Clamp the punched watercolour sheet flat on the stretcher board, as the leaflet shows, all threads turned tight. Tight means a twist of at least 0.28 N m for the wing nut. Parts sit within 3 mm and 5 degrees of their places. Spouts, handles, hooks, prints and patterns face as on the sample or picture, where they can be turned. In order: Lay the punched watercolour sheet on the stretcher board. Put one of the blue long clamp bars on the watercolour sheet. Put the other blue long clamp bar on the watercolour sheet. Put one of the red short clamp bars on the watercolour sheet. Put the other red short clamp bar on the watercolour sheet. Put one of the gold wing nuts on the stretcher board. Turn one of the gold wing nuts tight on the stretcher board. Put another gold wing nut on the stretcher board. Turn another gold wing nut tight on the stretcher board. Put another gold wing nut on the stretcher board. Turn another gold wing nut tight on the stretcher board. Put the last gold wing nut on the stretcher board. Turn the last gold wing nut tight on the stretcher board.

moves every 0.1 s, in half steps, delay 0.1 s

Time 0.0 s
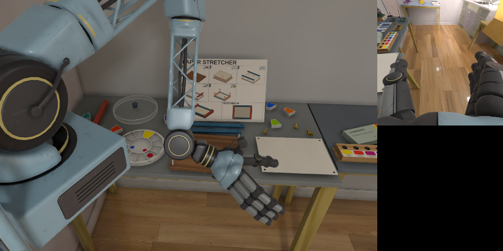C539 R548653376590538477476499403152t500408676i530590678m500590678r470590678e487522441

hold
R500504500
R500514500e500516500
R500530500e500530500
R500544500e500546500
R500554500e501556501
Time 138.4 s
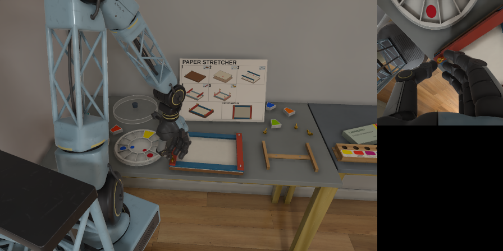C539 R477694452500600500565500576011t500482675i530516678m500516678r470516678e438526405

R500500503500396500500
R500500500500398500500
R500500500500400500500
R500500500500400500500
R500498500500400500500e516498491
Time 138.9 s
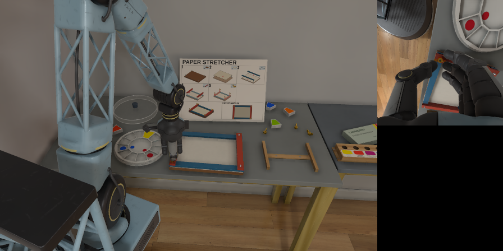C539 R476694453500600500470500595011t500482675i530516678m500516678r470516678e445526401

R500500500500400500500
R498500501500400500500
R500510500500430500500
R500524500500484500500
R500530500500540500500
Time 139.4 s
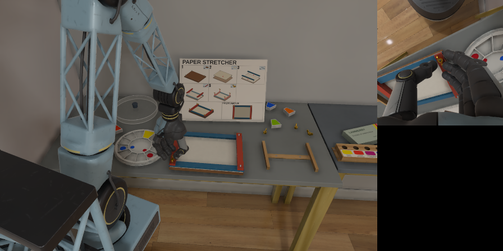C539 R476696453500600500413500549011t500482675i530516678m500516678r470516678e450526401

R500518500500578500500
R502504499500598500500
R502498499500606500500
R500500500500606500500m500499500e468502514
R500500500500606500500
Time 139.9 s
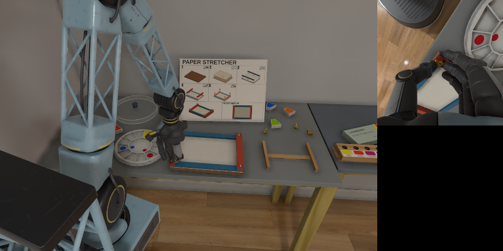C539 R477699452500600500460500592012t500482675i530516678m500517678r470516678e446527406

R500500500500604500500
R502500499500604500500
R500500497500606500500e466504518
R499500498500606500500t500501501
R500500500500604500500m500498500
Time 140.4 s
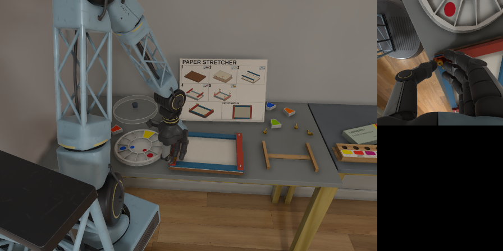C539 R477699452500600500551500586012t500481676i530516678m500517678r470516678e439528409

R500500500500604500500t500501500
R500502500500606500500e460510520
R499502498500606500500
R499502498500604500500
R499500498498604501500
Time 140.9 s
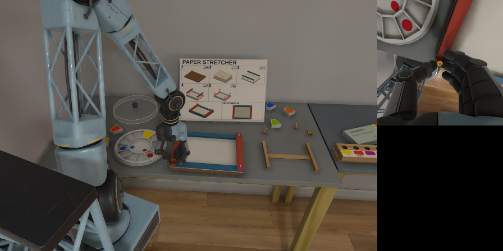C539 R477699452500600500599500510011t500481676i530516678m500516678r470516678e429530414

R500500500498598501500e455516526
R498500501500588500500
R500502500500578500500e475510514
R500500500500554500500e495502504
hold
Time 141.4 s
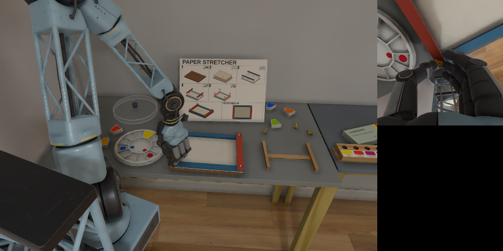C539 R476699452500600500575500434012t500481676i530516678m500516678r470516678e420534419

hold
R500502500500500500500t500502499
hold
R500500500m500498499
R500488500500488500500
R500472500500472500500e511480462
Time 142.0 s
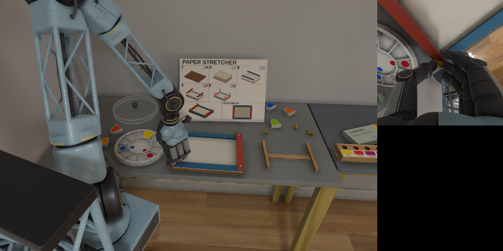C539 R476699452500600500568500427012t500481676i530516678m500517678r470516678e420533419

R502470499500444500500e527474452
R502484499500416500500t500500501
R503498500500400500500m500501500
R500500500500396500500
R502500499502396499500
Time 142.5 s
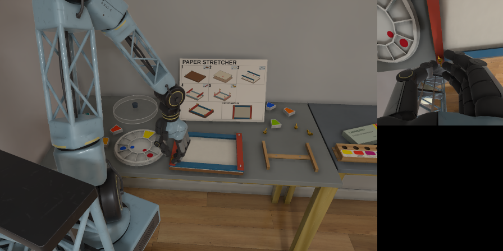C539 R477694452500600500598500482010t500482676i530516678m500515678r470516678e427529410

R500500500502394499500
R500500500500394500500
R501500502500396500500
R501500502500396500500
R500500500500396500500
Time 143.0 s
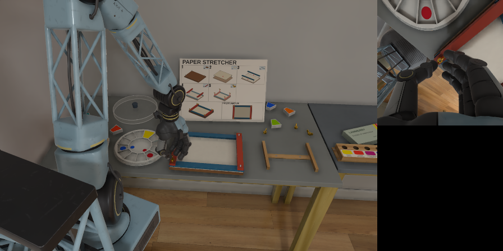C539 R477695452500600500573500568010t500482676i530516678m500516678r470516678e436527406

R500498500500394500500
R500498500500396500500
R501500502500396500500
R500500500500398500500
R500500500500400500500
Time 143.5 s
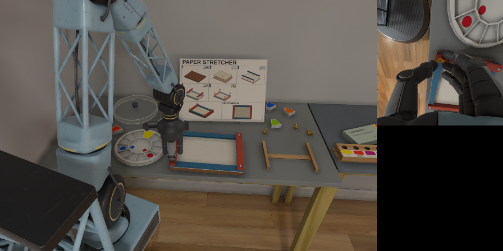C539 R477695453500600500480500598010t500482676i530516678m500516678r470516678e444526402

R500500500500402500500
R500500500500400500500
R500500500500400500500e516500491
R500506500500426500500
R500524500500478500500
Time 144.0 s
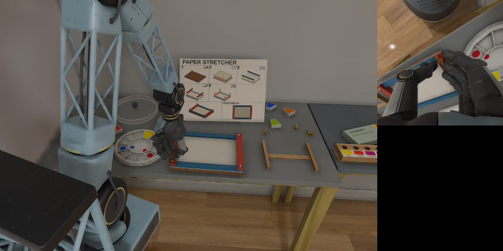C539 R476695453500600500414500551010t500482676i530516678m500516678r470516678e449526400

R500530500500534500500
R500520500500578500500
R500504500500600500500
R502500499501608502500
R502500499501610502500t500500499m500499500
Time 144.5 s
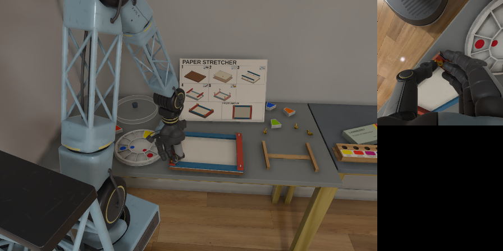C539 R476699452500600500460500592012t500482677i530516678m500517678r470516678e447527405

R500500500500610500500
R500502500500610500500m500498500
R500502500500610500500
R500500497500610500500m500498500
R500500500498610501500t500502499e461506522
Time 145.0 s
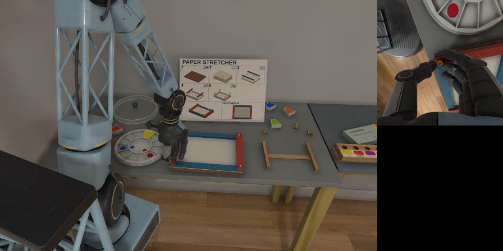C539 R477699452500600501545500589014t500480676i530516678m500517678r470516678e441528408

R500502500498610501500
R499502498498610501500m500497500
R499502498500608500500t500503499
R499502498500594500500m500496499
R500502500500576500500t500504499
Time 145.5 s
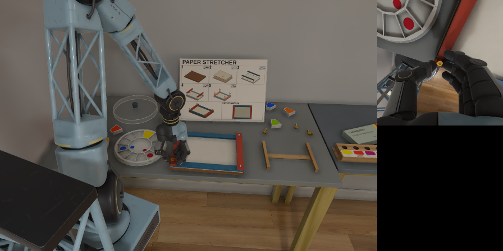C539 R477699452500600500599500516015t500480676i530516678m500518679r470516678e432530413

R500502500498554501500
R500502500498536501500t500505499m500495499
R500502500500520500500t500506498m500495498
Rm500494498
R500502500500504500500t500506498
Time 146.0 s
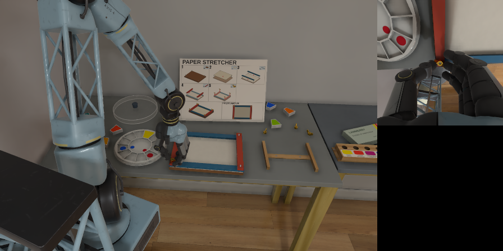C539 R476699452500600501598500481015t500480676i530516678m500518679r470516678e428531415

Rm500493498
R500502500500506500500t500507498
R500502500500530500500m500492498e484506512
R500502500498558501500
R500502500498554501500t500508497m500492497
R502502499500530500500m500491497
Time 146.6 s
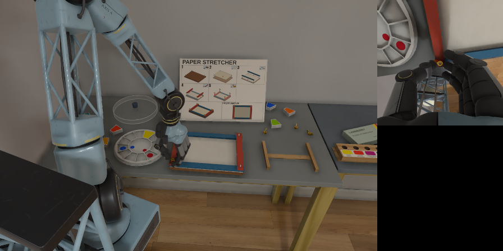C539 R476699452500600500593500464015t500480676i530516678m500518679r470516678e425532416

R502502499m500490497
Rt500508497m500490497
R502502499500502500500t500509497
R502502499500468500500m500489497
R502500499500428500500m500489496
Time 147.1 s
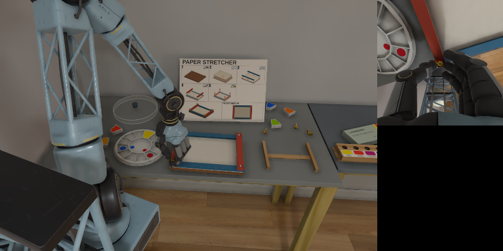C539 R476699452500600500589500454015t500480676i530516678m500518679r470516678e424532417

R502486499500422500500m500489496
R502468499500442500500
R499468498500468500500
R500484500t500497501m500502501
Rt500495502m500506502
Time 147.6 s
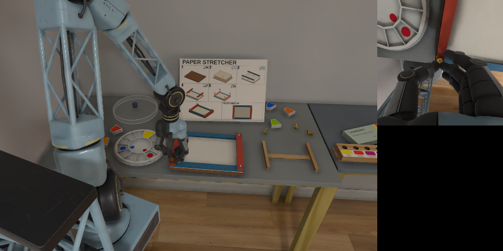C539 R477694452501600500600499503000t500488674i530516678m500509675r470516678e429528409

Rt500495502m500507503
Rt500496501
R500488500t500494501i500504500m500507501r500503500
R500472500t500491500i500507500m500508500r500507500
R518458504503498500500t500489500i500510500m500511500r500510500
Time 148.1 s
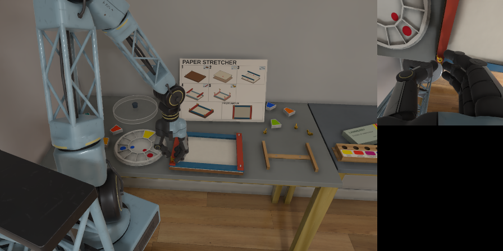C539 R477693452500600500600500504013t500481676i530518678m500517678r470517678e428527406

R540454510506492498500t500488500i500511500m500512500r500512500
R569464518511484492500t500489500i500510500m500511500r500511500
R591476525515478486500m500507500r500507500
R595488526518476484500e531502504
R592496526515476484500e528506514
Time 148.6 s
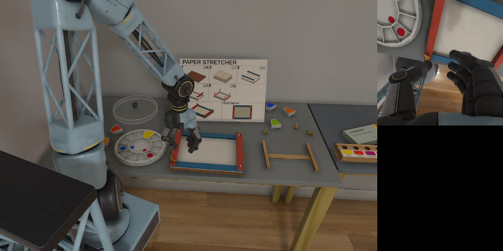C539 R489684456505600508599494514040t500468676i530530678m500531678r470531678e433525400

R585498524514476482500e532506513
R585500524513478480500
R588500524511478482500e539508516
R592500526510478480500e534514529
R597502530506476478500e534518539
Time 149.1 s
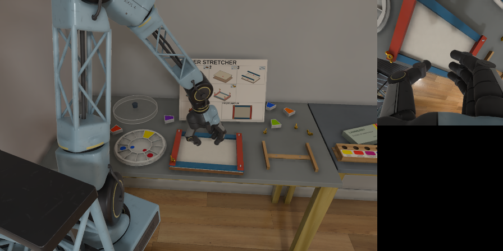C539 R512683462516597521592478532043t500466676i530532678m500532678r470532678e442526404

R604502529503474478500e543520538
R608500531502474479500e556522531
R611500532498474481500
R611498532497474482500
R610500533495474484500
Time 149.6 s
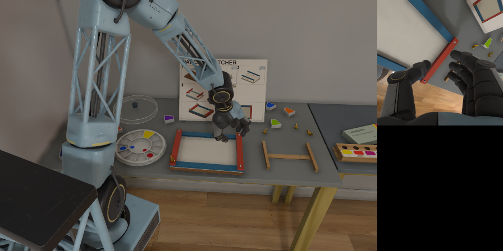C539 R539684470526592527577463551043t500466676i530532678m500532678r470532678e454532414

R611500534494474482500
R611500535491474484500
R611498534489474488500
R611498535486474495500
R612498533483474498500e558562557
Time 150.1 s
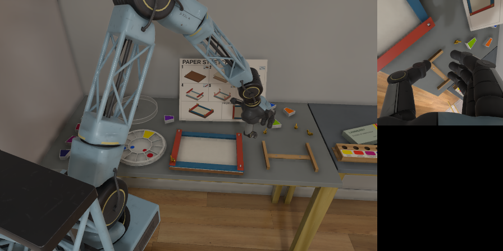C539 R567684479531591527558459570043t500466676i530532678m500532678r470532678e469541423

R612500533480474503500e562572559
R606502535480474507500e569582556
R602504529480476510500e579586546
R590512527481476512500e582590536
R582518526482478513500
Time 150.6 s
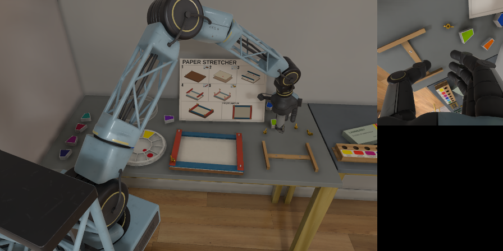C539 R595684487521596517541475588043t500466676i530532678m500532678r470532678e486560437

R572534523482476513500
R562546519485474514500
R540550513486470515500
R522542506486472518500
R507524502490480513500
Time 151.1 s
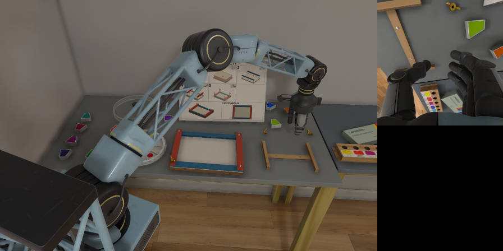C539 R611694492505600504522495597043t500466676i530532678m500532678r470532678e508586442

R501510502
hold
hold
hold
hold
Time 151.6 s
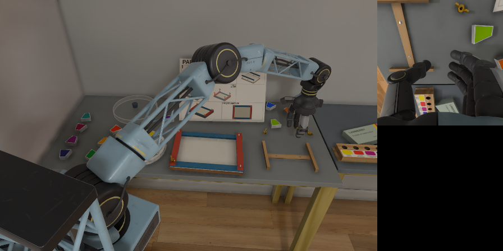C539 R612697492500600500513500599043t500466676i530532678m500532678r470532678e513594442

B503500500
B514500500
B530500500
B544500497
R501504502 B550499495
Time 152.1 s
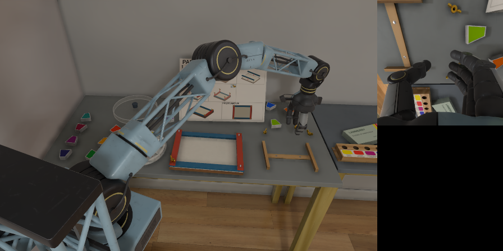C539 R613696498500600500513500599043t500466676i530532678m500532678r470532678e514593448

B547499496
B536499498
B519500500
hold
hold
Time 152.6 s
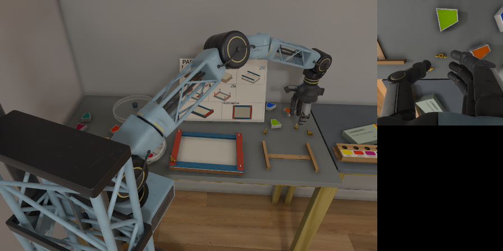C539 R622697515500600500514500599043t500466676i530532678m500532678r470532678e523594465

hold
hold
hold
hold
hold
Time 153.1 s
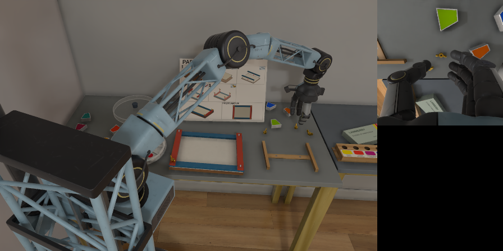C539 R622697515500600500514500599043t500466676i530532678m500532678r470532678e523594465

hold
R497512502500504500500
R496524505500508500500
R498538507500508500500
R498540504500506500500
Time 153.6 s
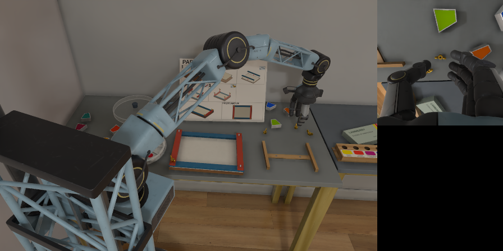C539 R621701516500600500517500598043t500466676i530532678m500532678r470532678e523596466

R498540501
R500536500
R500530500
R500522500
R500514500
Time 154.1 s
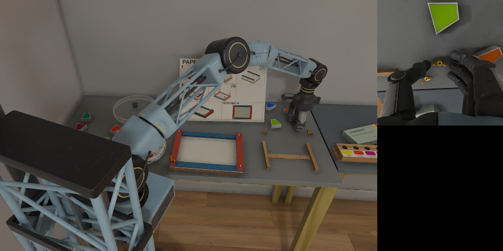C539 R621709516499600500519500598043t500466676i530532678m500532678r470532678e524599467

R502508499
R500504500
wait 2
Rt500504500i500497500m500496500r500496500
Rt500505500i500495500m500495500r500495500
hold
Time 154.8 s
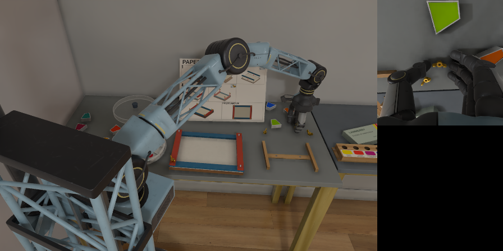C539 R621711516500600500519500598041t500467676i530531678m500531678r470531678e524600467

Rt500505500i500495500m500495500r500495500
Rt500505500i500496500m500496500r500495500
Rt500501500i500500501m500499500r500499500
Rt500503499i500500499m500498499
Rt500505498i500499499m500497499r500499499
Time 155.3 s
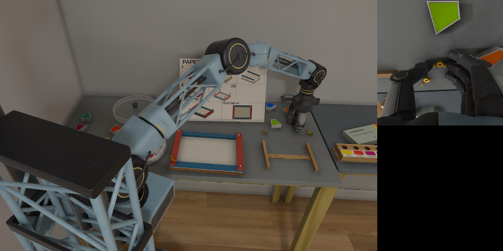C539 R621711516500600500519500598033t500470676i530526678m500527678r470525678e524600467

Rt500507498i500497499m500496499r500498499
hold
Rm500494499r500498500
Rt500506499i500498500r500498500
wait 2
Rt500507499i500499500m500493499r500499500
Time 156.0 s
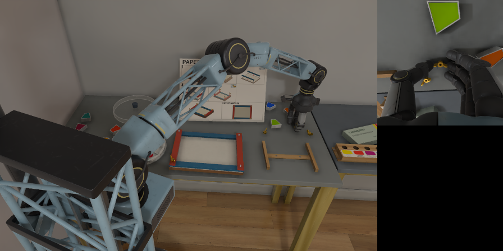C539 R621711516500600500519500598032t500472676i530522677m500527678r470522677e524600467

R500494500
R500480500
R499458498500498497500t500507498i500498500m500490498r500498500
R496432498504494495500
R485420496507488492500t500505498i500499500m500491498e453428498
R464420489509480488500t500504499e424410509
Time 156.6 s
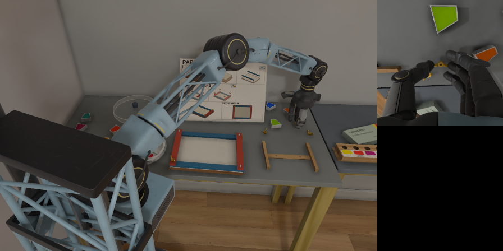C539 R621701516502600502516498599031t500474676i530520677m500528679r470520677e520591466

R445430484510476483500t500503499i500501500m500492498r500501500e408392504
R429446478508476481500e408386487
R420466473510478483500t500502499i500502500m500493498e416392471
R410484473508476484500r500501500
R397490469507472482500t500503499m500491498
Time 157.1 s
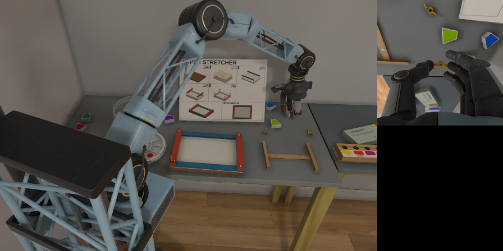C539 R608688512514598511497489599032t500473676i530521677m500528679r470521677e501568464

R388496467504470485500t500506499i500499500m500491498r500499500
R385500466502470489500t500508498i500498500m500490498
R388502467495470494500
R388504467490470500500
R389506468486470508500t500505499m500492498e453466478
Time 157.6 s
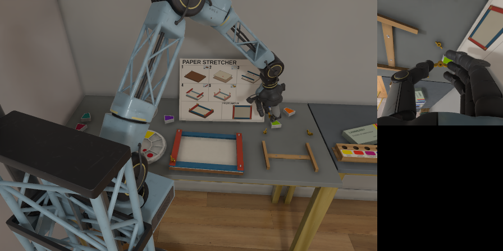C539 R577686503522596519467489594031t500473676i530520677m500528679r470520677e482544448

R394512469482470513500t500504499i500501500r500501500
R408520474479472516500t500503499m500493498
R424534479478472517500t500502499i500502500r500502500
R449540486478470517500
R474540495480470517500
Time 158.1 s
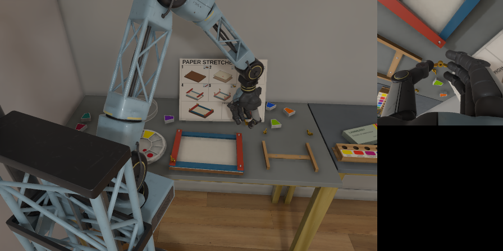C539 R553692496508599508445498583032t500472676i530521677m500528679r470521677e477542448

R493530500485476514500t500506499i500499500m500492498r500499500
R500516500492488509500t500508498i500498500m500491497r500498500
R502504499
hold
Rt500506498m500492498
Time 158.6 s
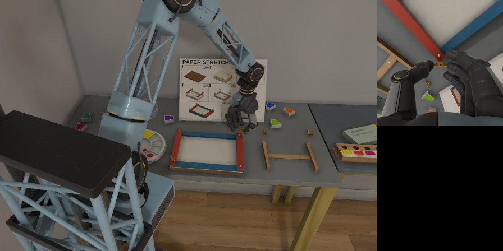C539 R551697495500600500434500575031t500473676i530520677m500527679r470520677e480546452

Rt500505499i500501500
R499500498t500504499m500493498r500501500
R495500494t500503499
R490500487i500501500
R490504483r500501500
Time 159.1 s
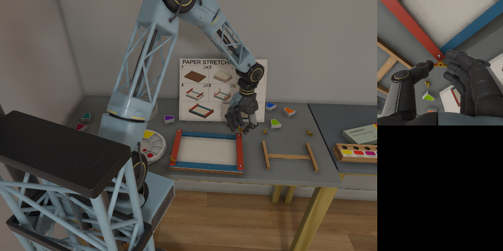C539 R550697495500600500434500575032t500472676i530521677m500528679r470521677e480546451

R490508483t500504499m500492498
R494512489t500506499i500499500m500491498r500499500
R498510497t500507498
R500510500
R501508502t500506498m500492498
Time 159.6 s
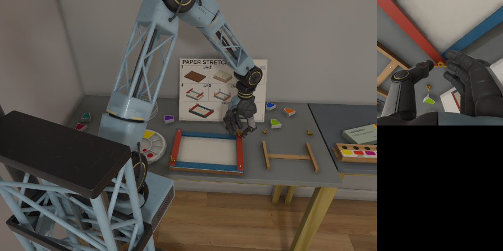C539 R549699492500600500434500575031t500473676i530520677m500527679r470520677e480545451

Rt500505499
Rt500504499i500501500m500493498r500501500
hold
Rt500504499
R501502502500506500500
R501502502500542500500t500505499e483506520
R501502502500582500500m500492498
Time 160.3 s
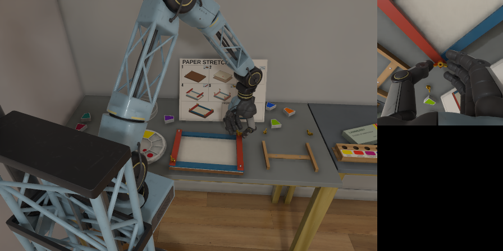C539 R549699492499600500442500582032t500472676i530521677m500527679r470521677e480546452

R500502500500604500500i500499500
R500502500500608500500t500506498e463518540
R500502500500608500500
R500502500498608501500
R500502500498608501500e461526542
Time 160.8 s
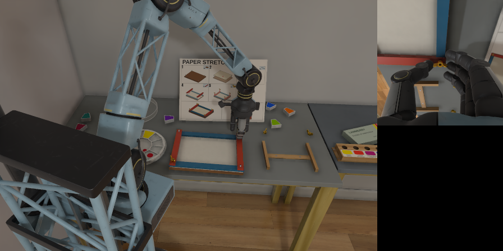C539 R549699492500600500521500598031t500472676i530520677m500527678r470521677e472549459

R501502502500606500500r500499500
R500502500499604498500m500492498
R500502500500604500500t500507498e462530543
R500502500498604501500
R500502500498602501500
